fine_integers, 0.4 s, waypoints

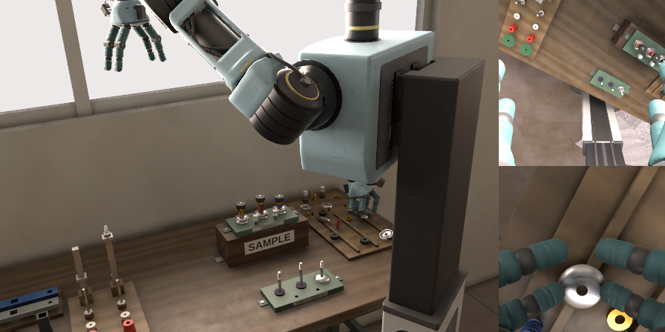R 212 -462 23, -34 1 -94, 2 100 0, 16, tips 19 -16 108, 19 16 108, -19 21 109, -19 -21 109. L 559 115 606, 0 0 -100, 0 -100 0, 112, tips 19 66 131, 19 -66 131, -19 -66 131, -19 66 131. Base. Camera -323 847 777, 57 -73 -37, -80 -59 -5
21157,-46159,2296,-261,-27966,-99,1604,1857,-1577,10802,1857,1647,10833,-1857,2091,10876,-1857,-2051,10864,55905,11457,60609,-31399,6,42,11170,1857,6610,13105,1857,-6609,13104,-1857,-6609,13103,-1857,6613,13102,0,0,0

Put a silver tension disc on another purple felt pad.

21149,-46252,4928,-44,-27955,-75,661,1857,-1180,10691,1857,1062,10488,-1857,1269,10552,-1857,-1145,10479,55908,11454,60622,-31403,6,25,11170,1857,6610,13104,1857,-6609,13104,-1857,-6609,13104,-1857,6613,13102,-19,15,-2
